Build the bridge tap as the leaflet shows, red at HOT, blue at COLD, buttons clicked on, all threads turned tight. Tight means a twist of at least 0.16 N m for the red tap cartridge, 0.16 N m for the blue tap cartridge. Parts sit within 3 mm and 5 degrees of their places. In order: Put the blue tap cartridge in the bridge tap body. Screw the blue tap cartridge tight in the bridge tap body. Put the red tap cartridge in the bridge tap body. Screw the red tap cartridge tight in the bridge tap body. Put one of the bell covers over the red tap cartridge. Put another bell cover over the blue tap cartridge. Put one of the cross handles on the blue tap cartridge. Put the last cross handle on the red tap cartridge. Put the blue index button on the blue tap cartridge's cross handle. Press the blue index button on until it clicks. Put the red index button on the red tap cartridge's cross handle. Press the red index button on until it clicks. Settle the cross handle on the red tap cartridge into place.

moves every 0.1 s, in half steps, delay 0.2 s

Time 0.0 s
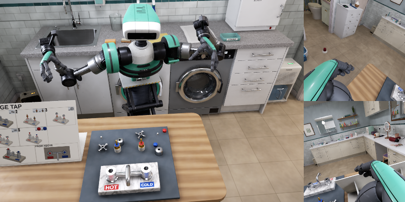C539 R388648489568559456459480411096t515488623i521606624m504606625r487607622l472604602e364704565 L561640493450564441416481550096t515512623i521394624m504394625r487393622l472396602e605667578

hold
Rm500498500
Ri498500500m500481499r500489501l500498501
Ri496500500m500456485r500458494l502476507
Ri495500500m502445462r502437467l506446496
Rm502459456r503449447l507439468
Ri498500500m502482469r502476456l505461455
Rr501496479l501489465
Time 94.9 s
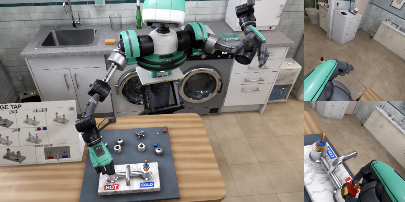C539 R457704390507600505556500417014t515526624i515566625m506543574r490541566l479539559e433674487 L598612456450563441416481551096t515512623i521394624m504394625r487393622l472396602e631648534

R500502500500508500500i500495500
R498502500500546500500t500506499i501495499
R496504503500588502500t501518495i502484494m500500498r500500498l500500498
R499502504500608500500t503528491i505475489m500500497r500500497
R499502504500612500500t503529489i505473487m500500497l501500497
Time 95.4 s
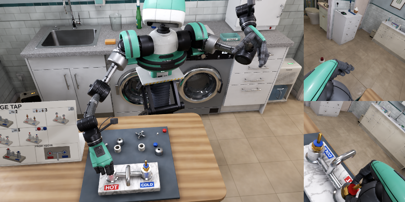C539 R457705390508600503529501404011t515527624i516562625m506544574r490541566l479539559e431678491 L598612456450563441416481551096t515512623i521394624m504394625r487393622l472396602e631648534

R500502502500614500500t504529490i506472488m500500497r500500497
R500502502500614502500m500500497r500500497l501501498
R503502504500614502500i505473488m500500497l501501498
R503504504500610502500t504529489m500500497r500500497l500500498e577484456
R502502502500594502500m500500497l500500498
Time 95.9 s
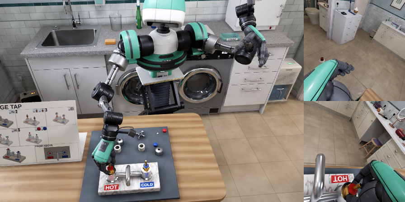C539 R456705390507600494434500425010t515528624i515562625m507544569r490540561l479540555e440682489 L598612456450563441416481551096t515512623i521394624m504394625r487393622l472396602e631648534

R502502502500576502500
R502504502502566502500t506529489m500500497r500501497l500501498
R502504502502562502500
R500504502502562502500t510528490m500501497
R501504504502560500500t512528490r499501499l500501499
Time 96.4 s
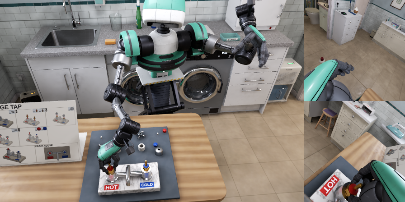C539 R456705390501600491401500485009t509529623i517562625m507544565r491541557l479541552e457674479 L598612456450563441416481551096t515512623i521394624m504394625r487393622l472396602e631648534

R501504504502538500500t515528490
R501504504502516500500
hold
R501504504t517528489r500501499
Rt513522493i501479491
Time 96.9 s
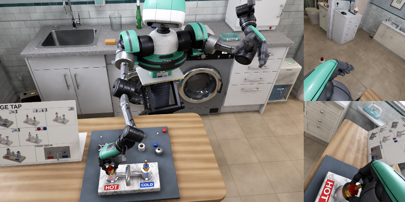C539 R456705390499600491401500513009t508529623i518562625m507545563r490542556l478542551e466664475 L598612456450563441416481551096t515512623i521394624m504394625r487393622l472396602e631648534

R501502504t505508499i500493498r500501500
Rt499499500i501500500r500499500
R501500504t500499500i501501500
R501496504t500498500i500502500
R500482502t500498500i499502500
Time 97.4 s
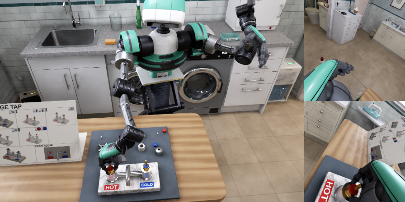C539 R456705390499600491401500514012t507527623i519564626m507545563r490542556l478542551e466664475 L598612456450563441416481551096t515512623i521394624m504394625r487393622l472396602e631648534

R500466502500496500500t501495500i499505500m500500502r500500502l500499501
R501450508498482498500t504490500i498512499m500499506r500499504
R500446516496466497500t506486501i498516500m500498507r500501505l500498505
R497464527493454495500t505488501i498513500m500499507r500499506l501499504
R497488537491446495500t504492501m500500505e413574546
